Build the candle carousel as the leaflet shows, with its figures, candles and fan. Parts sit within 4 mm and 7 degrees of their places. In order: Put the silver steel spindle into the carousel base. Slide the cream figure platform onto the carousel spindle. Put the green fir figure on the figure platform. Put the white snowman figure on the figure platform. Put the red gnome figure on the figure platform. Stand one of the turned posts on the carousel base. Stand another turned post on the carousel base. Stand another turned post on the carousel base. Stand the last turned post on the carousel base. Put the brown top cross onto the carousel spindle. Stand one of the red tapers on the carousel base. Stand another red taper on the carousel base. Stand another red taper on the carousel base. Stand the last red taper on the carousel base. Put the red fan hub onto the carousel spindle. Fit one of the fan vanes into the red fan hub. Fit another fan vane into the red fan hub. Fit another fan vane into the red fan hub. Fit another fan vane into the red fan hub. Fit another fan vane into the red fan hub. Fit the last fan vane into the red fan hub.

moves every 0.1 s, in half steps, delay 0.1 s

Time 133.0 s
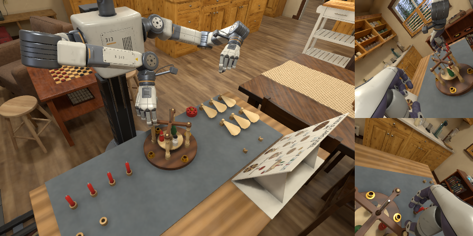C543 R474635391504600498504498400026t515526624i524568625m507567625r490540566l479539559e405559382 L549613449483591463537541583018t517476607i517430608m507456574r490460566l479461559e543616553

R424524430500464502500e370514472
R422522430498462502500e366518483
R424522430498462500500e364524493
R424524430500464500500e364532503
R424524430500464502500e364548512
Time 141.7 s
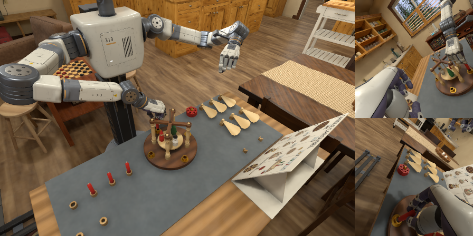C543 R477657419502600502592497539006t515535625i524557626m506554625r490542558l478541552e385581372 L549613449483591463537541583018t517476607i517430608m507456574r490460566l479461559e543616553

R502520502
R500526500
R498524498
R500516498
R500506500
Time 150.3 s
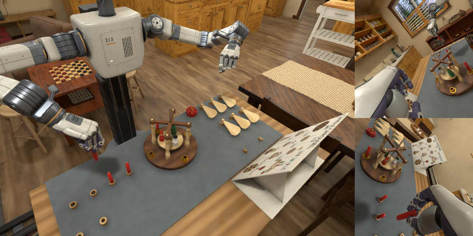C543 R433621349503599486599499514006t515536624i524558625m506555625r490542559l478541553e334577384 L549613449483591463537541583018t517476607i517430608m507456574r490460566l479461559e543616553

R544404536502500500500e533460491
R558416545e541456490
R571442557e549458488
R583466567e556460486
R588488572e561464488
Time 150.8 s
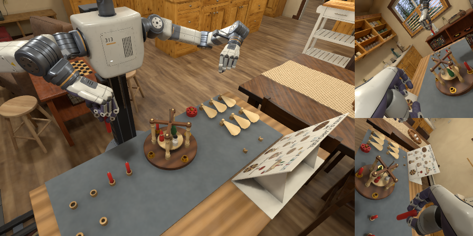C543 R448600361503599487599499514006t515536624i524558625m506555625r490542559l478541553e344567382 L549613449483591463537541584018t517476607i517430608m507456574r490460566l479461559e543616553

R590498571502500498500e567466488
R588502572e570466492
R588500572e576466495
R589500574e584464499
R588502572e584466503
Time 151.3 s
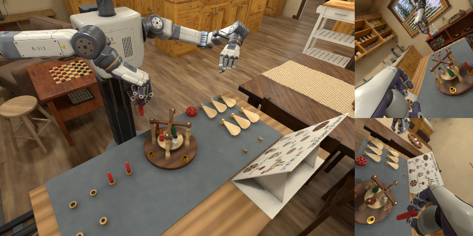C543 R471599380503599488599499514006t515536624i524558625m506555625r490542559l478541553e362557379 L549613449483591463537541584018t517476607i517430608m507456574r490460566l479461559e543616553

R589506574e589468508
R586512570e590474512
R581532565502500498500e586486513
R571556559
R559580547m500497499
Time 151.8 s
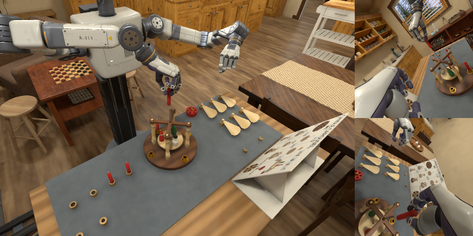C543 R494604399504599488599498514006t515536624i524558625m506555625r490542559l478541553e386550382 L549613449483591463537541584018t517476607i517430608m507456574r490460566l479461559e543616553

R546594537t500507499i499496499r499501499l500500499
R539602531t500508498i499495499m500496498r499501498e562524504
R535604530500500498500l500501498e560526506
R535606530r500501498e563536508
R535606532e565548507
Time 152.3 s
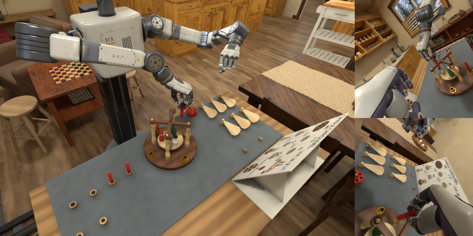C543 R505630408504599488599498514006t514536624i524558626m507554625r490542557l478541552e404555383 L549613449483591463537541584018t517476607i517430608m507456574r490460566l479461559e543616553

R536602527502500498500e563556508
R534596526e551572502
R520582518e531580494
R510560508e515562493
R502534500
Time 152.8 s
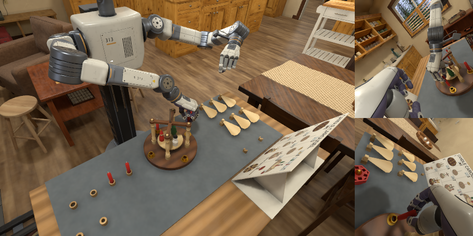C543 R513654415505599489599497514006t514536624i524558626m507554625r490543556l478542551e418571384 L549613449483591463537541584018t517476607i517430608m507456574r490460566l479461559e543616553

hold
hold
hold
R500500500502500500500
R500502500504500501500
R500502498507500503500
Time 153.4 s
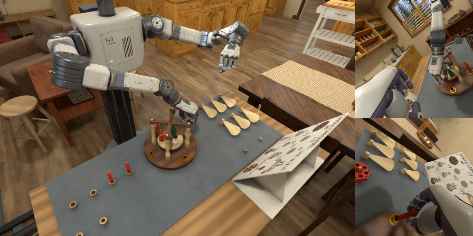C543 R513657414505599489599496514006t514536624i524558626m507554625r490543556l478542551e419576383 L549613449483591463537541583018t517476607i517430608m507456574r490460566l479461559e543616553

R502502498507500503500
R502504498
R500506500
R498512500
R498520500
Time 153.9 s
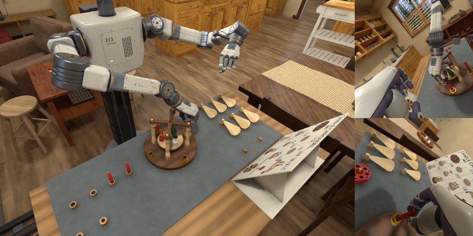C543 R513658414504600493599497514006t514536624i524558626m507554625r490543556l478542551e418576383 L549613449483591463537541583018t517476607i517430608m507456574r490460566l479461559e543616553

R500524500
R500522500
R500514500
hold
hold
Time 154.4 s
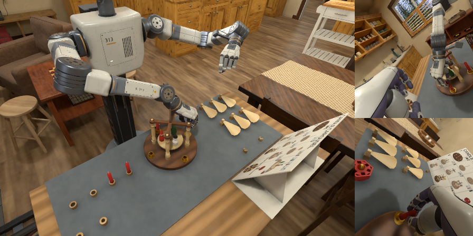C543 R513663414504600493599497514006t514536624i524558626m507554625r490543556l478542551e419580383 L549613449483591463537541583018t517476607i517430608m507456574r490460566l479461559e543616553

Rt500506498i500496498m499498499
Rt500502500i500499500m500499500
Rt500499500i500501500m500501500
Rt500497500i500504500m501503500
Rt500495500i500505500m500505500
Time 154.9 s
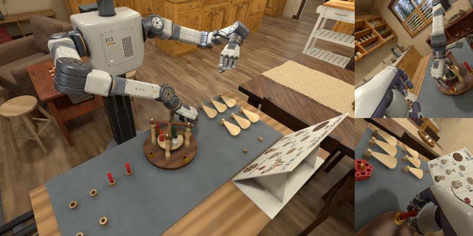C543 R513663414504600493599497514007t514535625i524558626m507555625r490543556l478542551e419580383 L549613449483591463537541583018t517476607i517430608m507456574r490460566l479461559e543616553

Rt501490500i500510500m500513500r500498503l501498502
Rt501493500i499507500m500510500r500499503l500499503
Rt501496500i499504500r500498507l501498506
Rr500500504
Ri500499500r500500504l500500503
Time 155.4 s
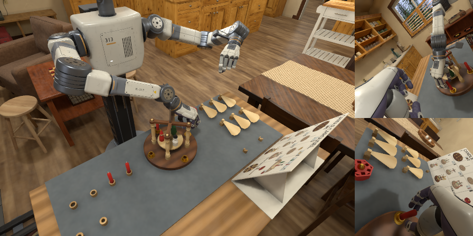C543 R513663414504600493599497514027t515526624i523568626m507567625r490541560l478540554e419580383 L549613449483591463537541583018t517476607i517430608m507456574r490460566l479461559e543616553

R500496500r500500502l500500502
R500474502r500500502l500500502
R499446504e492460502
R495416505r500499501e484438503
R493398504r500499501
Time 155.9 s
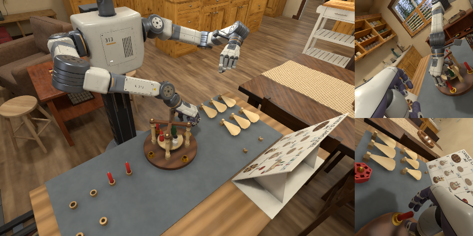C543 R513658415504600493599497514027t515526625i523567626m507567625r490541565l478539559e418576383 L549613449483591463537541584018t517476607i517430608m507456574r490460566l479461559e543616553

R482394491500498502500
R469396478502496502500
R459402468502494502500e436458487
R456406462502494502500e430464486
R453406459502494502500
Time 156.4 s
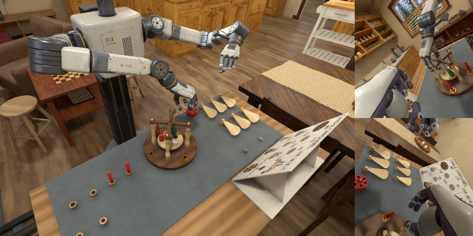C543 R507631411504600494599497516027t515526625i523567626m507567625r490540566l478539559e407562381 L549613449483591463537541583018t517476607i517430608m507456574r490460566l479461559e543616553

R451412459500494502500
R448426454500494502500
R443450448502494502500
R435484444502492502500e430516486
R431516441503492504500e432526485
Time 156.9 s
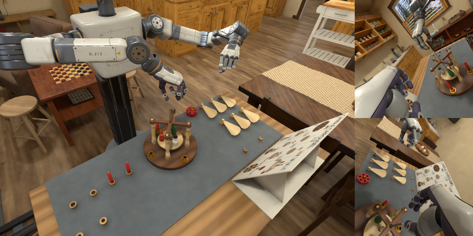C543 R493611400503600495598498521027t515526625i523567626m507567625r490540566l478539559e388559378 L549613449483591463537541583018t517476607i517430608m507456574r490460566l479461559e542616553

R430542439503494504500e429540484
R430558439502494502500e430550486
R431564441500494502500e433550491
R428566439500494502500e432550496
R430564439500494502500e436548499
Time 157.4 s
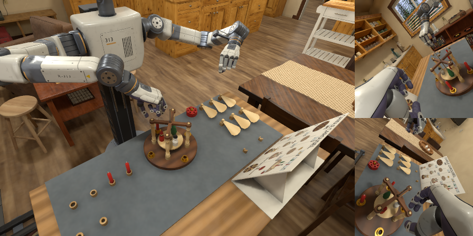C543 R475621384502600497596499527027t515526625i523567626m507567625r490540566l478539559e370569374 L549613449483591463537541583018t517476607i517430608m507456574r490460566l479461559e543616553

R430564439502494502500e444542503
R431564441502494502500
R431564441500494502500
R431562441500494502500
R431564441502494502500
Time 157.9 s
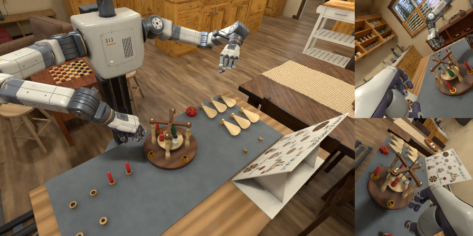C543 R456638368501600498594499533027t515526625i523567626m507567625r490540566l478539559e355581375 L549613449483591463537541583018t517476607i517430608m507456574r490460566l479461559e543617553

R431564441502494502500e471526508
R433562442500494502500
R443552450500494500500
R456540462500496500500
R478520480
